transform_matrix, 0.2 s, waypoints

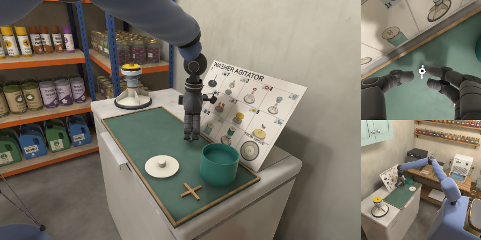R 861 -353 39, 0 1 -100, -50 -86 -1, 28, tips 0 -26 159, 15 24 160, -15 24 160. Base. Camera 462 -924 453, 47 76 -46, 86 -51 4
matrix: 0.864 -0.504 0.002 0.861 -0.504 -0.864 0.008 -0.353 -0.002 -0.008 -1.000 0.039; gripper: 0.028; thumb: 0.000 -0.026 0.159; index: 0.015 0.024 0.160; middle: -0.015 0.024 0.160
base: 0.000 0.000 0.000

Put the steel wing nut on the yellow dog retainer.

matrix: 0.864 -0.504 0.003 0.862 -0.504 -0.864 0.009 -0.353 -0.002 -0.009 -1.000 0.019
